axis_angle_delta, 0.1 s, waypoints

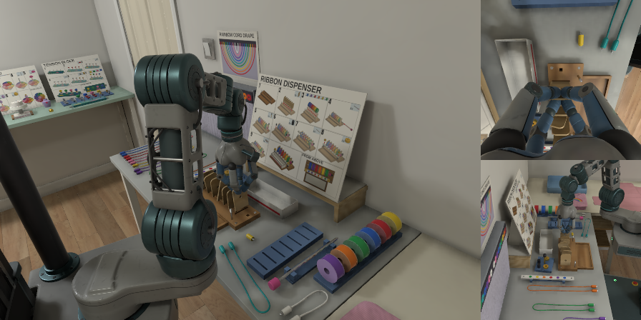R 436 195 103, 1 0 -100, -84 54 -1, 7, tips 0 -13 157, 13 0 157, 0 13 157, -12 0 157. Base. Camera 157 -544 605, 33 82 -46, 91 -41 -9

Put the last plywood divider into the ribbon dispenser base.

position: 0.0 0.0 0.0; rotation: 0.41 0.01 -0.91 0.2; gripper: 0.0; thumb: 0.0 0.6 -0.3; index: -1.1 0.0 -0.6; middle: 0.0 -1.0 -0.6; ring: 1.2 0.0 -0.6
base: 0.0 0.0 0.0
